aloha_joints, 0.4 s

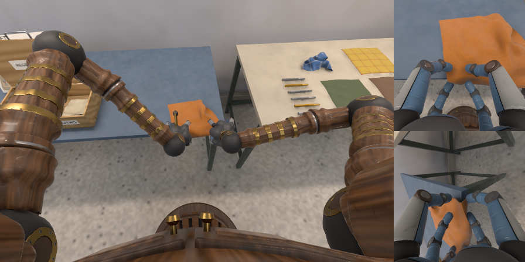R joints 49 72 -132 129 5 -79 -30, 575 -157 13, 67 -1 -74, -52 71 -47, 56, tips 0 -38 179, 36 0 179, 0 37 179, -37 0 179. L joints 13 91 -142 124 -160 77 96, 577 56 11, 66 -1 -75, 52 -71 47, 48, tips 0 33 179, 36 0 179, 0 -35 178, -35 0 178. Torso joints 364. Base. Camera 105 -6 793, 51 -3 -86, -7 -100 0
[0.234, 1.590, -2.486, 2.169, -2.793, 1.347, 1.668, 0.24, 0.000, 0.033, 0.179, 0.036, 0.000, 0.179, 0.000, -0.035, 0.178, -0.035, 0.000, 0.178, 0.864, 1.264, -2.311, 2.252, 0.086, -1.387, -0.524, 0.28, 0.000, -0.038, 0.179, 0.036, 0.000, 0.179, 0.000, 0.037, 0.179, -0.037, 0.000, 0.179, 0.364, 0.000, 0.000, 0.000]

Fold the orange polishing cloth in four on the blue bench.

[0.235, 1.593, -2.484, 2.181, -2.791, 1.355, 1.668, 0.18, 0.000, 0.026, 0.179, 0.028, 0.000, 0.179, 0.000, -0.029, 0.178, -0.030, 0.000, 0.178, 0.874, 1.272, -2.314, 2.263, 0.085, -1.388, -0.524, 0.21, 0.000, -0.030, 0.179, 0.029, 0.000, 0.179, 0.000, 0.029, 0.179, -0.030, 0.000, 0.179, 0.364, 0.000, 0.000, 0.000]
